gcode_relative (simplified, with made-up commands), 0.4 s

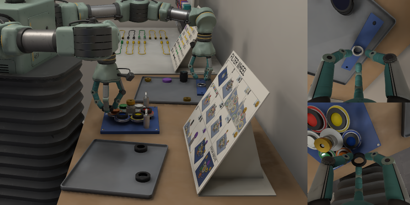R 348 -46 68, 0 -1 -100, -76 -65 0, 33, tips 0 -24 146, 21 13 146, -22 12 146. L 622 423 58, 0 0 -100, 40 92 0, 37, tips 0 27 147, 23 -13 146, -22 -13 146. Base. Camera 753 -1381 573, -17 93 -33, 98 19 1

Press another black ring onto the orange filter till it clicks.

T1 G91 G1 X10.7 Y30.2 Z3.7 A0.0 B0.0 C0.0 S18.1
T1 M100 (index) 0.4 -0.9 0.2
T2 G91 G1 X0.0 Y0.0 Z0.0 A0.0 B0.0 C0.0 S36.8
